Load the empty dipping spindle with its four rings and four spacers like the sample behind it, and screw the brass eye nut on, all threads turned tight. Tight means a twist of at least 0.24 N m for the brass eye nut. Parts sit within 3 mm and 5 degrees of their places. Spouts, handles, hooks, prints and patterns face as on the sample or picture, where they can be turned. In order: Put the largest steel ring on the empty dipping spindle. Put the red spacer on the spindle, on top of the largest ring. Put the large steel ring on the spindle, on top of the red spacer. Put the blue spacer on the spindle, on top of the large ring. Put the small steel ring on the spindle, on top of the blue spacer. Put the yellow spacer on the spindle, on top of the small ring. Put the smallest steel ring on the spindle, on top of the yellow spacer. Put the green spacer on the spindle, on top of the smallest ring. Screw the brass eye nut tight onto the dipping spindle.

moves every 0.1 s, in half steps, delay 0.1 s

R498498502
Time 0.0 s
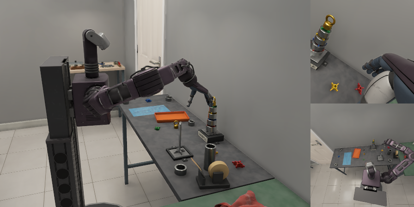C520 R551602537500600500598500519081t513490603i518589604m503590605r489590602l476588586e496559473

Rm500499500
Ri498500500m500484499r500491501l500498501
Ri496500500m500463488r500464495l502480506
R498500502i496500500m501453468r502447473l505455497
Ri497500500m502465463r502458456l506449473
Rm501485474r502481463l503469461
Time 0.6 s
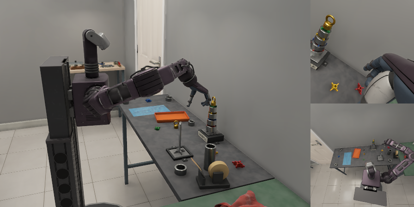C520 R551602537500600500598500519064t513490603i514589604m504544584r490542586l479553589e496559473

Rl501490471
Rm500499495l500500487
Rm500500496r500500496l501500495
R498494502
R498482502r500500498e500484500
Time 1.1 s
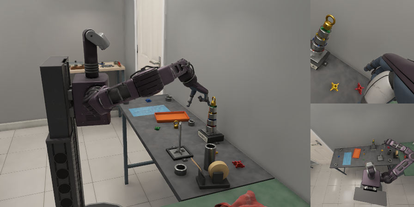C520 R551602537500600500598500519061t513489603i513589604m505536563r491533557l482532551e496559473

R498466502e500466500
R498452502e500456500
R498444502e498454500
R498450502e500456500
R498454502e500456500
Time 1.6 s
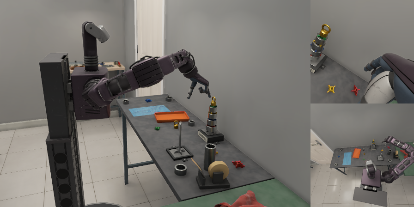C520 R551591537500600500598500519061t513489603i513589604m505537563r491533556l482532550e495550473

R500458502e500458500
R500458502e500460500
R498460502e500462498
R498468502e500462498
R498482502e502474498
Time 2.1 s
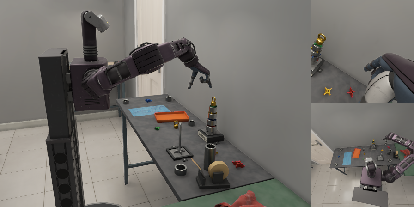C520 R551580537500600500598500519061t513489603i513589604m505537563r491533556l482532550e495539473

hold
R498500502
hold
hold
hold
B500503502
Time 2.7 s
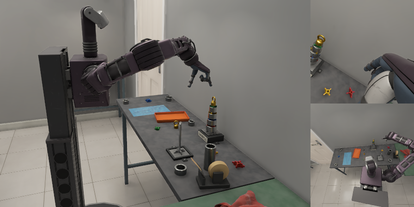C520 R551579537500600500598500519061t513489603i513589604m505537563r491533556l482532550e496536473

B500510508
B501519516
B501528523
B501536529
B501544535
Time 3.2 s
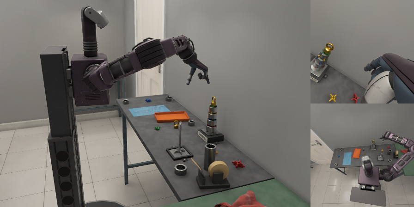C520 R550579550500600500597500524061t513489603i513589604m505537563r491533556l482532550e498535484

B501551541
B500556545
B500561550
B500565553
B500568555
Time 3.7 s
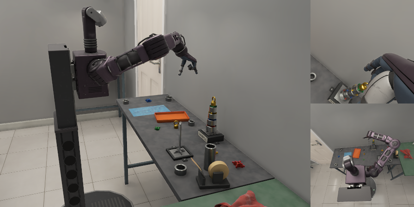C520 R542579600500600500592500539061t513489603i513589604m505537563r491533556l482532550e501535526

B500570556
B500570556
B500568555
B500565553
B500561551
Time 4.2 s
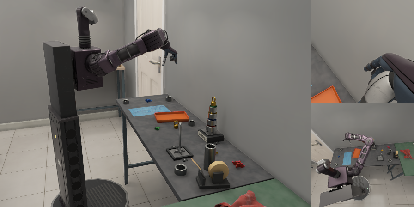C520 R520579663500600500582500557061t513489603i513589604m505537563r491533556l482532550e495535581

B501556546
B501552542
B501546537
B501538531
B501529523
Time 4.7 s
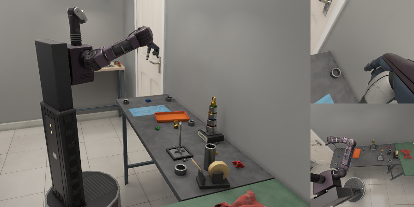C520 R492579708500600500571500571061t513489603i513589604m505537563r491533556l482532550e482536623

B500521517
B500511509
hold
hold
hold
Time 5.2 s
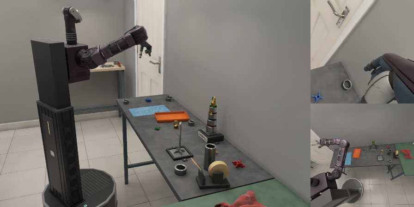C520 R481579722500600500567500574061t513489603i513589604m505537563r491533556l482532550e476536637

hold
hold
hold
hold
hold
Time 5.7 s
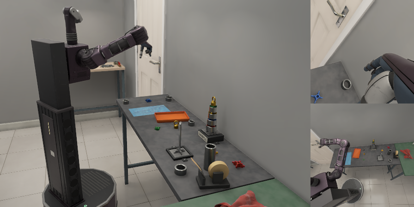C520 R482579722500600500567500574061t513489603i513589604m505537563r491533556l482532550e476536636

R512510505504510502500t500505501i500496501
R525524510508520505500
R537536513510528505500t500507501i500492501
R543544516512532505500t500508502i500492502r500501499
R545550516513534507500t500523502i500477502m501500498r500500498l500501498
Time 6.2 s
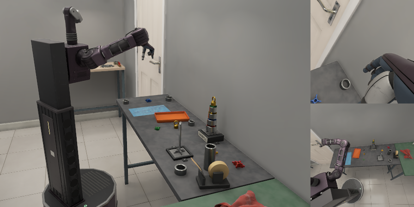C520 R487583723497600505576499565052t513495604i513583605m505537563r491533556l482532550e477538638

R545552516513536507500t500507501i500493501m500500499r500500499l500500499
R543554516514536505500t501519499i501481499m500500498r500500498l500500499
R543558516514534505500t502530494i503471493m500500497r500500498l500500498e508528523
R545562516514534503500t500497499i500504499m500500501r500500501l500500501e508532525
R545566516514534503500t499478499i499524499e508538529
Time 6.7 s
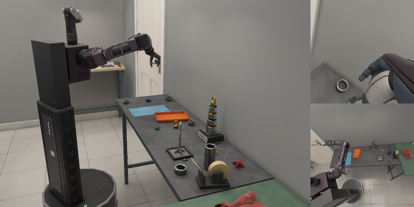C520 R499598728494598518593498537012t514521605i514555606m505537560r492534553l482533548e480546643

R545574516514534503500t499472500i498529501m500500502e506540529
R545580516516534503500m500500501e505546535
R545586516516534501500e503552536
R543590516514534499500
R543594516514534499500
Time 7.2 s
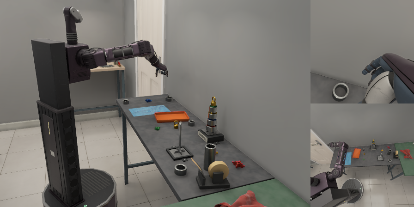C520 R512618733499595532600499507046t513499604i513580606m505536562r492533555l482533550e481557652

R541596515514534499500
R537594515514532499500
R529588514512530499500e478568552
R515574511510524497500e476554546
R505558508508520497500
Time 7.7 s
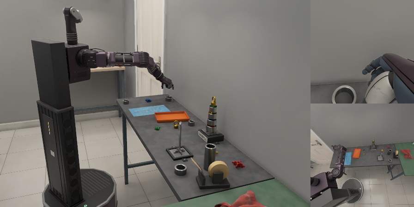C520 R524644737509590542597501477047t513498604i513580606m505536562r492533555l482533550e478576665

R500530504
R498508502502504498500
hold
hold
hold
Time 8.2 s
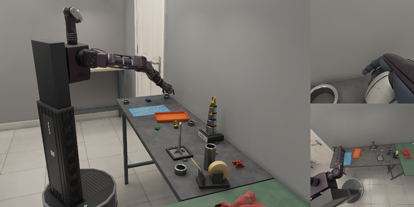C520 R525652739515588545595500468047t513498604i513580606m505536562r492533555l482533550e475583670

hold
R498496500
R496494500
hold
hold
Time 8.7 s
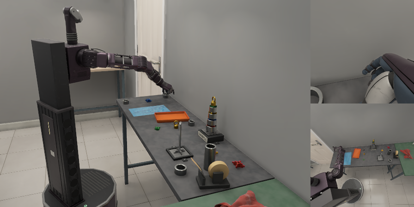C520 R525651739515588545595500468047t513498604i513580606m505536562r492533555l482533550e475582670

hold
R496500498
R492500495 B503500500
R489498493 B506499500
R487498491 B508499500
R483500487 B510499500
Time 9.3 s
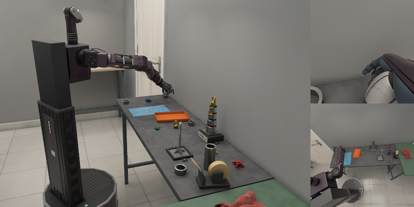C520 R525651739515588545595500468047t513498604i513580606m505536562r492533555l482533550e476582670

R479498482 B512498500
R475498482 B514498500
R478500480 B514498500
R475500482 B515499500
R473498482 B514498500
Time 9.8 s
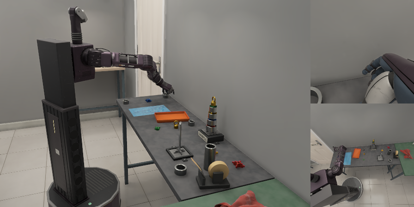C520 R525651738515588545595500468047t513498604i513580606m505536562r492533555l482533550e484580669

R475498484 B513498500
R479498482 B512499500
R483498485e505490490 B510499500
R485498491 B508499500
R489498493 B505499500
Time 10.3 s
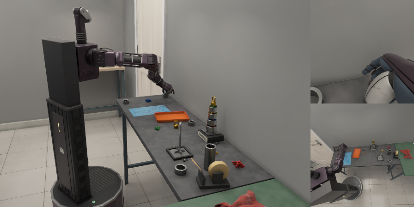C520 R525651739515588545595500468047t513498604i513580606m505536562r492533555l482533550e491578669

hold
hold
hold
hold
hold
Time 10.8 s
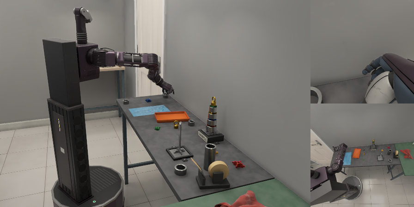C520 R525651738515588545595500468047t513498604i513580606m505536562r492533555l482533550e492578669

hold
hold
R491488515500502500500e497506508
R485478535500506500500e492510523
R477470558500510500500
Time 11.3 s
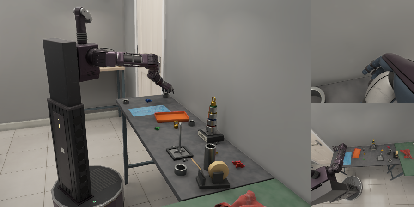C520 R524650741515588545594500467047t513498604i513580606m505536562r492533555l482533550e492578670

R472470572500514500500
R474486570500512498500
R481512559500510498500
R493538540500506500500
R502554526500504500500
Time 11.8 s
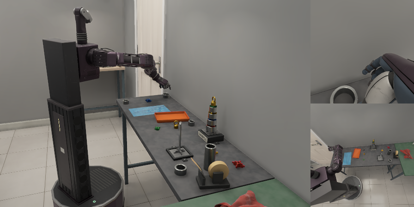C520 R519648757520588542590500457047t513498604i513580606m505536562r492533555l482533550e485582685

R506558519
R506550519t500506500i500496500
R503536510
R500522504t500506500i500496500
R498510500t500505500i500496500
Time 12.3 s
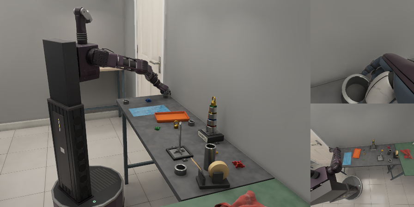C520 R521661761520588542590500456040t513503604i513576606m505536562r492533555l482533550e476593694

R498506500t500505500i500496500
R498502500t499500500i500496500
Rt500505500i500496500
Rt501515500i501487500m500500498r500501498l500500498
Rt502524497i502478498m500500497r500500497l501500498
Rt502525496i502476497
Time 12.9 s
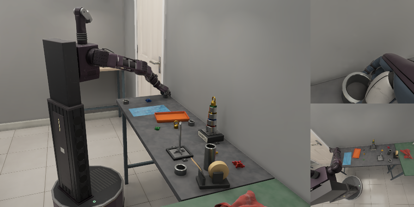C520 R521663761520588542590500456036t513506604i513573605m505536562r492534555l482533549e475594695

Rt502525496i502475496m500500497r500500498l501501498
R498494500r500500498e500490502
R498474498m500500497r500500498l500500498
R499450492r500500498l500500498
R505434464500502500500
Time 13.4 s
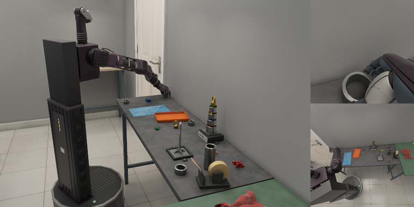C520 R521661761520588542590500456034t513508605i513572606m505537557r492534551l482533546e475592694

R514432435m500500498r500500498l500501498
R520446411500504500500e559446415
R521462399500506500500
R521470393500506500500t502525496m500501498r500501499l500501499
R521472393500506500500
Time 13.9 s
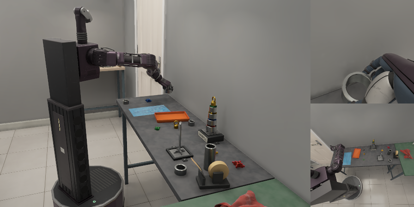C520 R525647744522588542589500454034t513508605i513572606m505537555r492534549l482534544e490579676

R521472393500506500500e525472400
R523472396498506500500e518472405
R521472395498506500500r500501499e510478405
R521472393500506500500e503484398
R521470395500506500500e495484397
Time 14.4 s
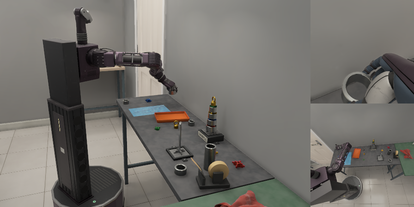C520 R531640716524588540586500449035t513508605i513572606m505538553r492535548l482535543e496573649

R521474395e488488401
R519472395500504500500e480490400
R517472395500506500500
R515474395500506500500
R513474395498506500500
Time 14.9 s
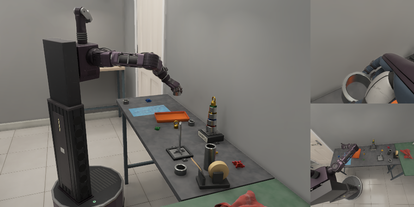C520 R538633687526588540584500445035t513508605i513572606m505538553r492535547l482535543e492570622

R511474393498506500500
R507476394500506500500
R505478392500506500500
R503478394500506498500
R501480394500506498500e431522432
